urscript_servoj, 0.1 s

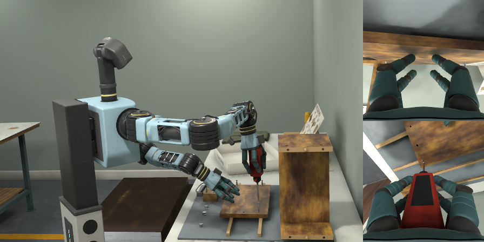R joints 88 72 -85 108 80 -94 3, 466 -364 211, 11 -15 -98, 84 54 1, 35, tips 19 -26 129, 19 25 129, -19 25 130, -19 -24 130. L joints 40 -6 -80 81 -3 -60 -32, 459 -210 66, 66 -43 -62, 54 84 -1, 31, tips 18 24 131, 19 -23 131, -19 -22 131, -19 22 131. Torso joints 719. Base. Camera -614 -1853 770, 45 87 -20, 88 -47 -6
servoj([1.5445, 1.2532, -1.4847, 1.8859, 1.3916, -1.6325, 0.0541]) # right
rq_move(176) # right
set_thumb([0.019, -0.026, 0.129]) # right
set_index([0.019, 0.025, 0.129]) # right
set_middle([-0.019, 0.025, 0.130]) # right
set_ring([-0.019, -0.024, 0.130]) # right
servoj([0.6962, -0.1010, -1.3964, 1.4094, -0.0563, -1.0535, -0.5624]) # left
rq_move(185) # left
set_thumb([0.018, 0.024, 0.131]) # left
set_index([0.019, -0.023, 0.131]) # left
set_middle([-0.019, -0.022, 0.131]) # left
set_ring([-0.019, 0.022, 0.131]) # left
set_torso([0.719])
set_base([0.000, 0.000, 0.0000])

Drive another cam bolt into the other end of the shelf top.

servoj([1.5250, 1.2449, -1.5001, 1.8618, 1.3911, -1.6163, 0.0452]) # right
rq_move(210) # right
set_thumb([0.019, 0.004, 0.115]) # right
set_index([0.019, -0.020, 0.101]) # right
set_middle([-0.019, -0.020, 0.102]) # right
set_ring([-0.018, 0.020, 0.102]) # right
servoj([0.6964, -0.1076, -1.3978, 1.3819, -0.0509, -1.0448, -0.5637]) # left
rq_move(181) # left
set_thumb([0.020, 0.025, 0.132]) # left
set_index([0.019, -0.023, 0.132]) # left
set_torso([0.718])
set_base([0.000, 0.000, 0.0003])
